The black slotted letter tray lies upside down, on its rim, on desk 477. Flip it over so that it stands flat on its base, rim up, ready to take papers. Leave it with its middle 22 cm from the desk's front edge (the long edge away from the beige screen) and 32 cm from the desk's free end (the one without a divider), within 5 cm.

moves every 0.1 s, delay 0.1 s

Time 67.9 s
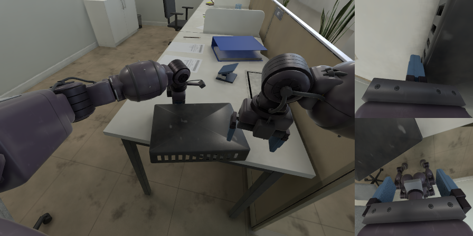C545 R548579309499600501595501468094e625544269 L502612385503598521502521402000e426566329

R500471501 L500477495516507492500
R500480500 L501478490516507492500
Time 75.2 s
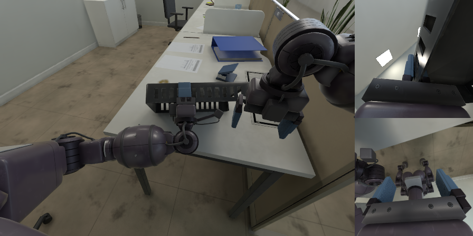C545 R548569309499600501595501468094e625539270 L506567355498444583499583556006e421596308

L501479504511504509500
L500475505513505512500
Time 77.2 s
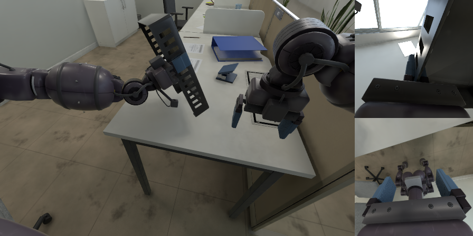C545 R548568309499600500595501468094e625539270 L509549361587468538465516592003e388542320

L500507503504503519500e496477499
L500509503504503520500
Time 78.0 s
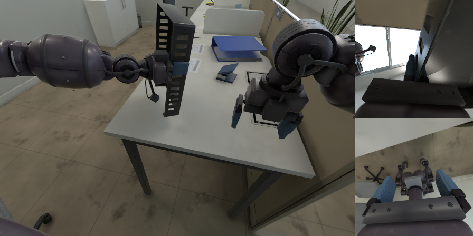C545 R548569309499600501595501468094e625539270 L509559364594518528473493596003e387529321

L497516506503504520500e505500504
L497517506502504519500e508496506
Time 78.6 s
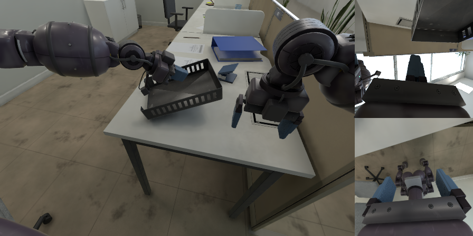C545 R548569309499600501595501468094e625539271 L508568367583552522485482597000e391528323

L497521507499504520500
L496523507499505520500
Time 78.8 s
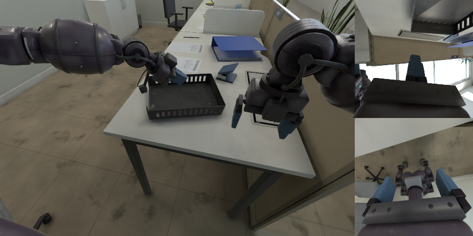C545 R548569309499600500595501468094e625539270 L507572368575563520491481598000e394527325

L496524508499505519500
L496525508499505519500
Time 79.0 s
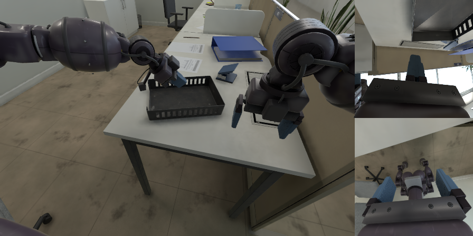C545 R548569309499600501595501468094e625539271 L506577370566573517497481598000e398527328

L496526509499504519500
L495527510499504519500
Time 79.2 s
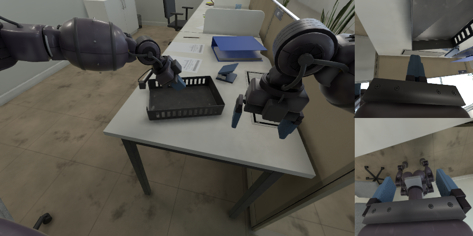C545 R548569309499600500595501468094e625539270 L505584372553584513505481598000e405528331

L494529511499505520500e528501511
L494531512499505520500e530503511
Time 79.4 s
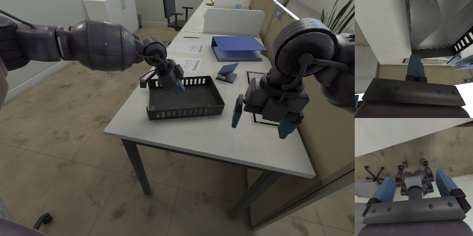C545 R548569309499600501595501468094e625539271 L504589374545589512509483598000e408528332

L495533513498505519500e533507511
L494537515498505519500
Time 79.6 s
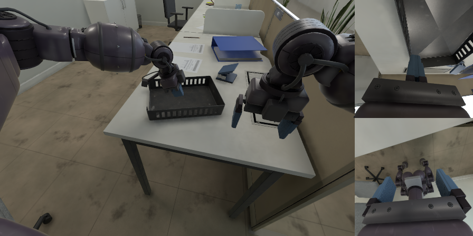C545 R548569309499600501595501468094e625539270 L503595377532594510515485598000e414529334

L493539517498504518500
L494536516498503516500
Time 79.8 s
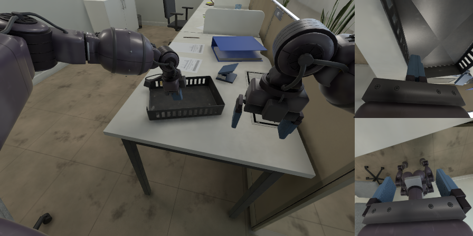C545 R548569309499600500595501468094e625539270 L502603379519598507520489597000e421531336

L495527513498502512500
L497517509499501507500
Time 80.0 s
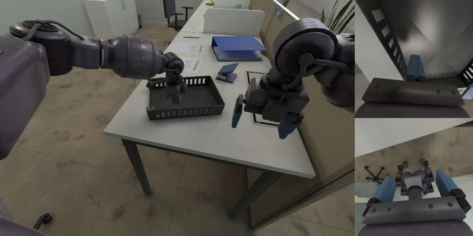C545 R548568309499600501595501468094e625539270 L501612384505600504524495597000e431536338

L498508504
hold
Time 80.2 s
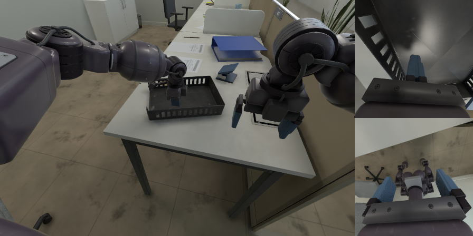C545 R548568309499600501595501468094e625539270 L500615385501600504524496597000e433538338

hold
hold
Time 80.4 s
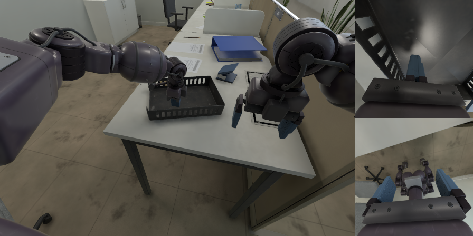C545 R548568309499600501595501468094e625539270 L500615385501600504524496597000e433538338

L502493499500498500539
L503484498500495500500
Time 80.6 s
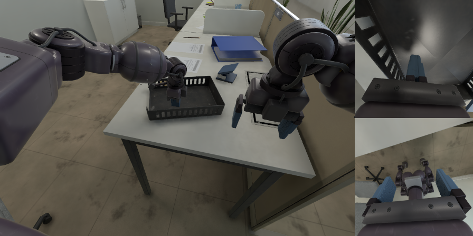C545 R548569309499600500595501468094e625539270 L500614385501600504523496597000e433537338

L504474497500491500500
L505472494500489500500
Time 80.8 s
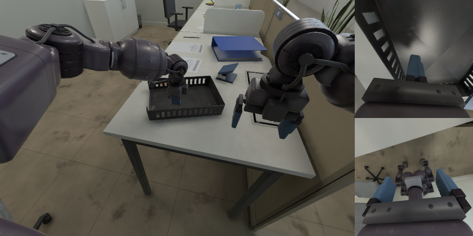C545 R548568309499600501595501468094e625539271 L501609384501600504518496598008e432535338

L508477487500487500500
L511487479500486500500
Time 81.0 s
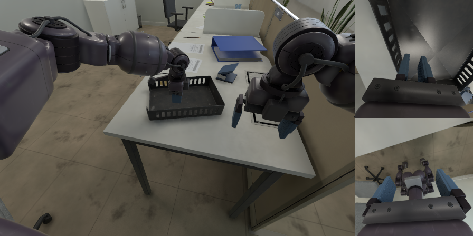C545 R548569309499600501595501468094e625539270 L502604382501600504509496600037e431532338

L512496476500486500500
L512504477500487500500
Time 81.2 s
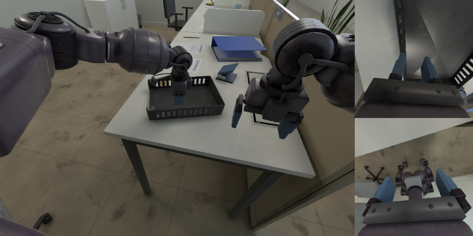C545 R548569309499600500595501468094e625539270 L504603378500600504501496600039e431531338

L509515483500491500500
L506524491500496500500
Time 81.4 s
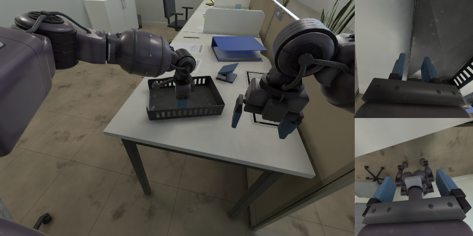C545 R548569309499600501595501468094e625539271 L507605373500600504491496599039e432531338

L504529498e510513500
L503529501500499500494
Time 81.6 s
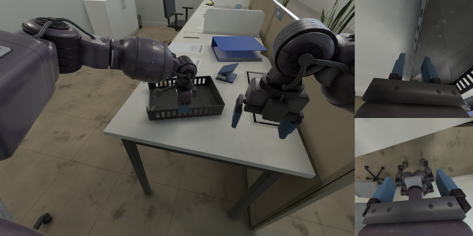C545 R548569309499600500595501468094e625539270 L508612372500600504490496599039e434534338

L502522501
L501516500500500500500
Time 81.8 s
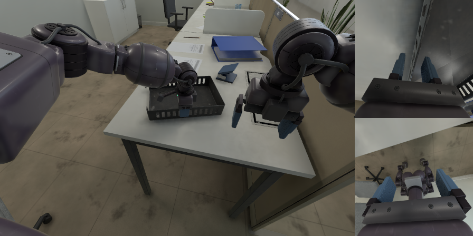C545 R548569309499600501595501468094e625539271 L508616373500600504489496599039e435536338

L500507501
L500503500500500500494
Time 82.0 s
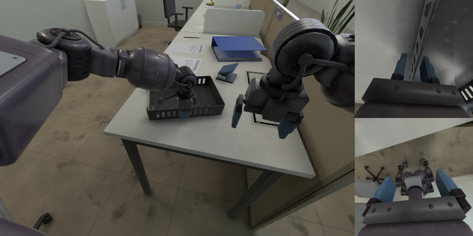C545 R548569309499600500595501468094e625539270 L509619373500600504489496599033e436538338

L500500500500500500500
L500500500500500500494
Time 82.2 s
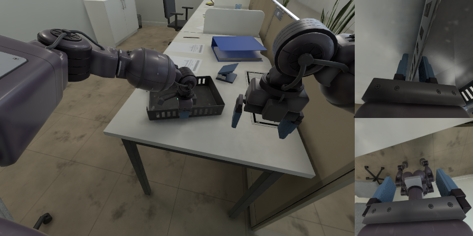C545 R548569309499600501595501468094e625539271 L508619373500600504489496599027e436538338

hold
L500500500500500500494
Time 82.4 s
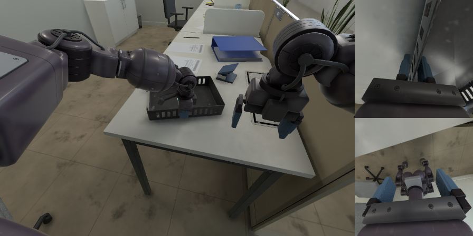C545 R548569309499600501595501468094e625539270 L509619373500600504489496599021e436539338

hold
L500500500500500500495
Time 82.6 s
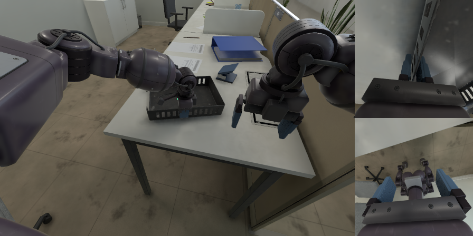C545 R548569309499600501595501468094e625539270 L508619373500600504489496599015e436539338

hold
L500500500500500500497
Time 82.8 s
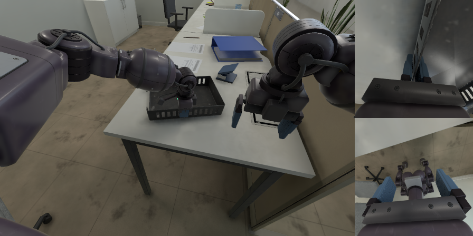C545 R548569309499600501595501468094e625539270 L509619373500600504489496599010e436539338

hold
L499499501500501500497
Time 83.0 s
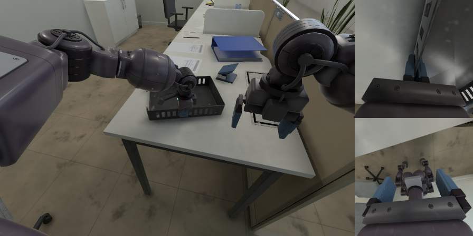C545 R548569309499600501595501468094e625539270 L509619373500600504489496599005e436539338

L493498504500503500500
L486497509499506500500
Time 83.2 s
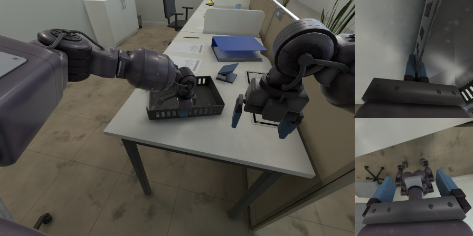C545 R548569309499600501595501468094e625539270 L507619374500600505491495599003e435538338

L478496515499510500500
L473496518500512500500
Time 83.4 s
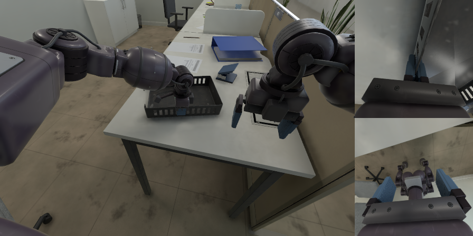C545 R548569309499600501595501468094e625539270 L505618375500600504496496600003e434538338

L470496519500512500504
L471498519501511500500
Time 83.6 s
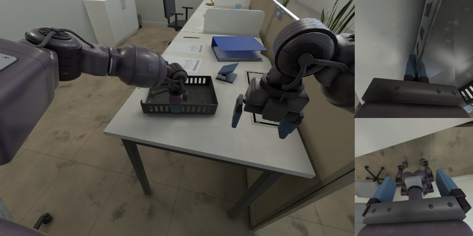C545 R548569309499600501595501468094e625539270 L497618380500600503508497600003e429538337

L473500519501511500500
L474503518501510500500
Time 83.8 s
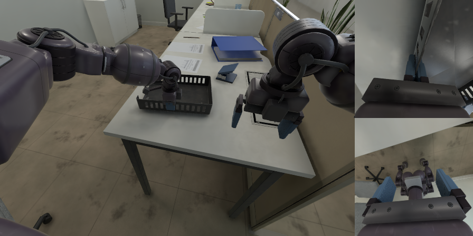C545 R548569309499600501595501468094e625539270 L491618384500600503516497599003e426538337

L480502513501508500500
L487502508500505500500
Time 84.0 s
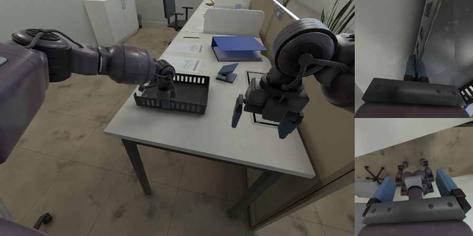C545 R548569309499600501595501468094e625539270 L488618387501600504522496598003e425538337

L495500503
hold
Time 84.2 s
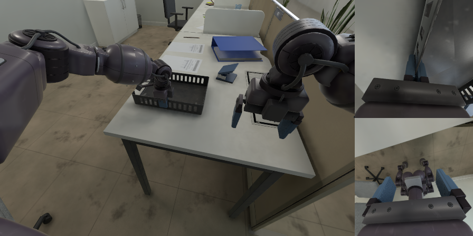C545 R548569309499600501595501468094e625539270 L486619388501600504525495597003e423538336

hold
L500501500499500500518
hold
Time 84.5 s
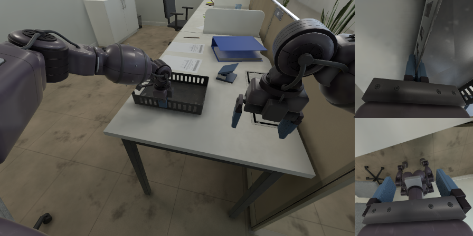C545 R548569309499600501595501468094e625539270 L485619388501600504525495597003e423538336

hold
hold
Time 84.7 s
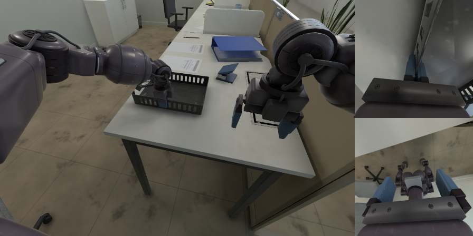C545 R548569309499600501595501468094e625539271 L485619389501600505525495597003e423538336

hold
hold
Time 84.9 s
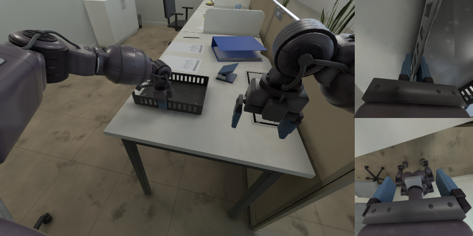C545 R548569309499600501595501468094e625539270 L485619388501600504525496597021e423538336

L500498500500500501540
L500486500500500501540
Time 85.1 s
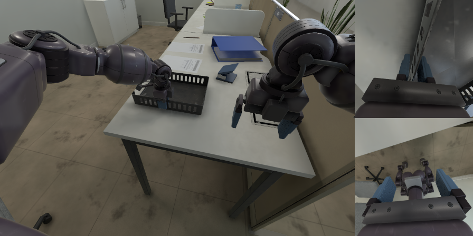C545 R548569309499600500595501468094e625539270 L485619388501600504525496597035e423538336

L500470500500500500540
L499454498500500499540
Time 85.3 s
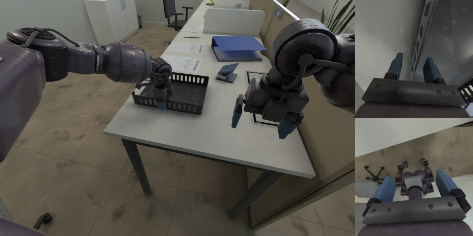C545 R548569309499600500595501468094e625539270 L485615388501600504525496597057e423537336

L498448494500500500533e486468498
L496447486
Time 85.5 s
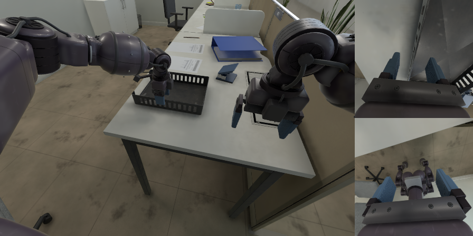C545 R548569309499600501595501468094e625539270 L485602387501600504525496597061e419529336

L495452478
L493463476
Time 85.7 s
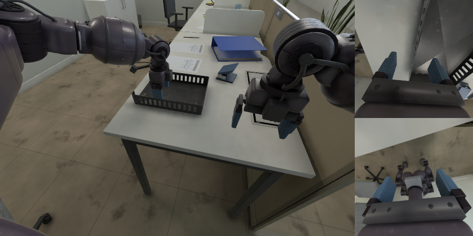C545 R548569309499600500595501468094e625539270 L484591383501600504525495597088e414522334

L495477480
L497491488
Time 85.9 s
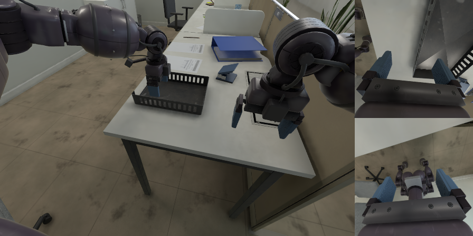C545 R548568309499600501595501468094e625539271 L483586379501600505525495597094e411519333

L499497496
hold
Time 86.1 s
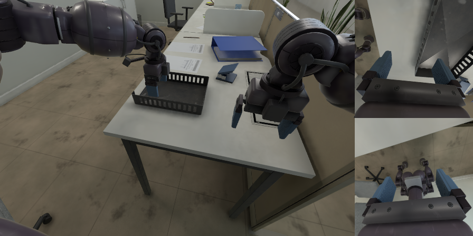C545 R548569309499600500595501468094e625539270 L482585377501600504525496597094e410518332

hold
hold
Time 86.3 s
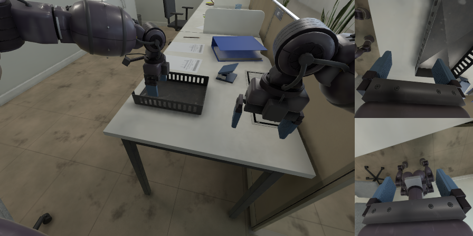C545 R548568309499600501595501468094e625539271 L482585377501600504525496597094e410518332

hold
hold
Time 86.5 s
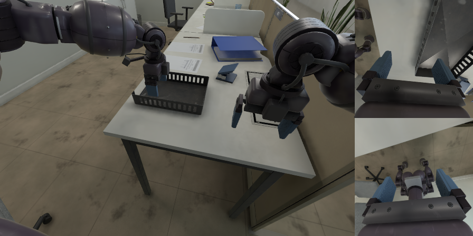C545 R548568309499600501595501468094e625539270 L482585377501600504525496597094e410518332

hold
hold
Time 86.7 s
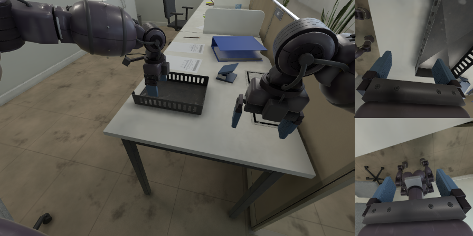C545 R548568309499600501595501468094e625539270 L482585377501600504525496597094e410518332

hold
hold
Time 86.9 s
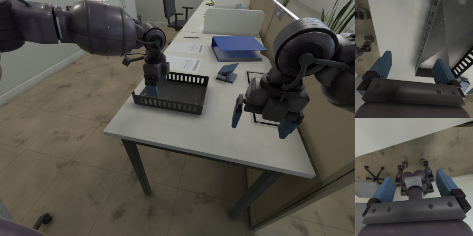C545 R548568309499600501595501468094e625539270 L482585377501600504525496597094e410518332

hold
hold
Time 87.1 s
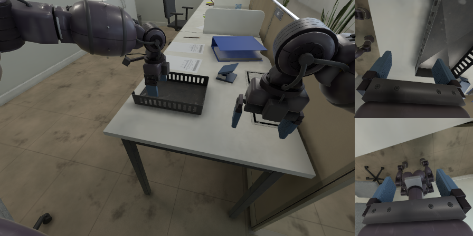C545 R548568309499600501595501468094e625539270 L482585377501600504525496597094e410518332

hold
hold
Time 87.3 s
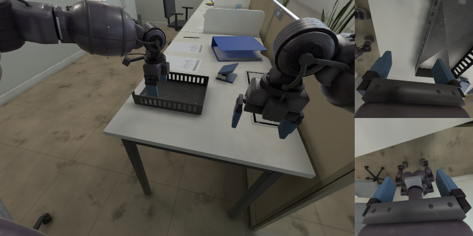C545 R548568309499600501595501468094e625539270 L482585377501600504525496597094e410518332

done
